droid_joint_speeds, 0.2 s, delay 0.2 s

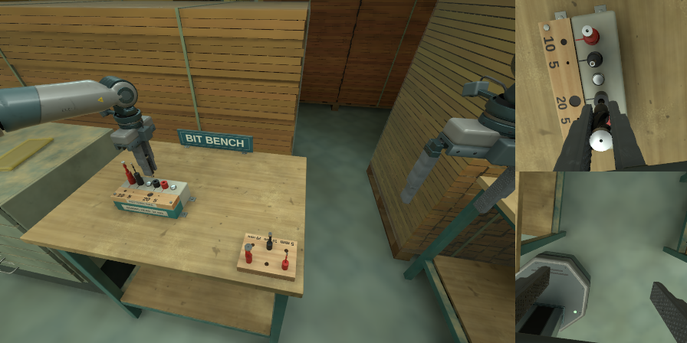R joints 105 57 -83 118 -73 103 -116, 499 -302 280, 0 0 -100, 0 -100 0, 128. L joints 107 59 -111 88 -81 83 -64, 626 472 146, 0 0 -100, 100 -1 0, 19. Torso joints 717. Base. Camera 140 16 602, 76 14 -64, 18 -98 0

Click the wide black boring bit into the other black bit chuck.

[0.00, 0.00, 0.00, 0.00, 0.00, 0.00, 0.00, 0.00, 0.00, 0.00, 0.00, 0.00, 0.00, 0.00, 0.00, 1.00, 0.000, 0.000, 0.000, 0.00]
